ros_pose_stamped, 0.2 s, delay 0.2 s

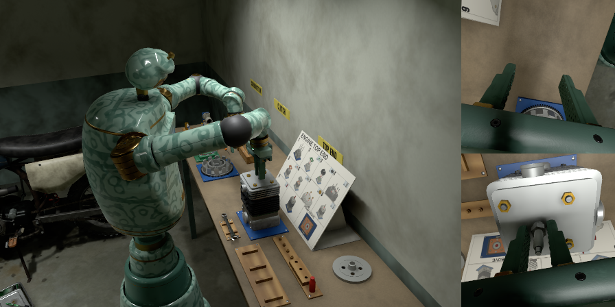R 439 10 215, 0 -1 -100, -37 93 -1, 23. L 370 251 207, 7 -20 -98, -97 -26 -1, 56. Base. Camera 380 -1330 976, -3 89 -45, 100 0 -6
right_pose: {position: {x: 0.4392, y: 0.0102, z: 0.2154}, orientation: {x: -0.189, y: 0.982, z: -0.004, w: 0.001}}
right_gripper: {position: 0.0228}
left_pose: {position: {x: 0.3702, y: 0.2510, z: 0.2067}, orientation: {x: 0.789, y: -0.605, z: 0.086, w: 0.058}}
left_gripper: {position: 0.0557}
base: {forward: 0.0000, left: 0.0000, turn_left: 0.000}

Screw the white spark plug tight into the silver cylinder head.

right_pose: {position: {x: 0.4391, y: 0.0099, z: 0.2156}, orientation: {x: -0.156, y: 0.988, z: -0.007, w: 0.000}}
left_pose: {position: {x: 0.3703, y: 0.2510, z: 0.2067}, orientation: {x: 0.789, y: -0.605, z: 0.086, w: 0.058}}
